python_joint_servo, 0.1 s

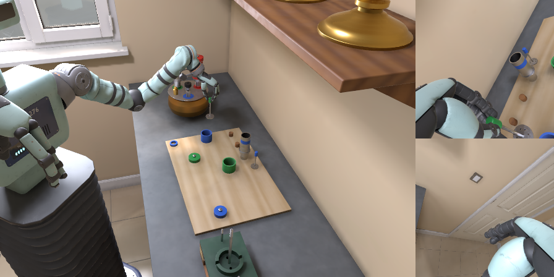R joints 124 67 -70 69 135 -121 73, 497 -261 632, 0 0 -100, 100 0 0, 81, tips 13 -10 103, 18 89 104, 3 90 105. L joints 11 45 45 98 82 -121 32, 368 608 227, 0 0 -100, -95 -30 0, 6, tips 13 -30 105, 20 -49 106, 5 -48 106. Torso joints 353. Base. Camera 841 -446 920, -33 71 -62, 91 42 0
right.servo_j([2.162, 1.169, -1.229, 1.211, 2.356, -2.113, 1.268])
right.gripper.move(0.081)
right.move_thumb(0.013, -0.010, 0.103)
right.move_index(0.018, 0.089, 0.104)
right.move_middle(0.003, 0.090, 0.105)
left.servo_j([0.186, 0.793, 0.790, 1.716, 1.434, -2.106, 0.563])
left.gripper.move(0.006)
left.move_thumb(0.013, -0.030, 0.105)
left.move_index(0.020, -0.049, 0.106)
left.move_middle(0.005, -0.048, 0.106)
torso.move(0.353)
base.move(0.000, 0.000, 0.000)

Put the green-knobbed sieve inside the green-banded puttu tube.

right.servo_j([2.162, 1.170, -1.229, 1.213, 2.356, -2.113, 1.269])
left.servo_j([0.120, 0.885, 0.892, 1.695, 1.585, -2.183, 0.578])
left.gripper.move(0.000)
left.move_thumb(0.014, -0.037, 0.103)
left.move_index(0.019, -0.044, 0.105)
left.move_middle(0.005, -0.046, 0.104)
